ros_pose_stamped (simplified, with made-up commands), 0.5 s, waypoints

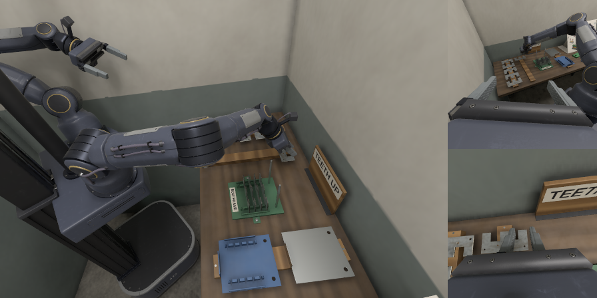R 627 -473 925, 48 -38 -79, -61 -79 0, 30. L 264 61 1241, 53 -73 -43, -84 -53 -14, 110. Base. Camera 95 -754 1508, 42 57 -70, 75 -66 -8
right_pose: {position: {x: 0.6274, y: -0.4734, z: 0.9246}, orientation: {x: 0.895, y: -0.306, z: 0.306, w: 0.106}}
right_gripper: {position: 0.0299}
left_pose: {position: {x: 0.2636, y: 0.0606, z: 1.2410}, orientation: {x: 0.720, y: -0.441, z: 0.494, w: 0.208}}
left_gripper: {position: 0.1100}
base: {forward: 0.0000, left: 0.0000, turn_left: 0.000}

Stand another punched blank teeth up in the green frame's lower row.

right_pose: {position: {x: 0.6334, y: -0.4776, z: 0.9119}, orientation: {x: 0.895, y: -0.305, z: 0.308, w: 0.108}}
left_pose: {position: {x: 0.2636, y: 0.0605, z: 1.2410}, orientation: {x: 0.719, y: -0.441, z: 0.495, w: 0.208}}
base: {forward: 0.0000, left: -0.0001, turn_left: 0.000}
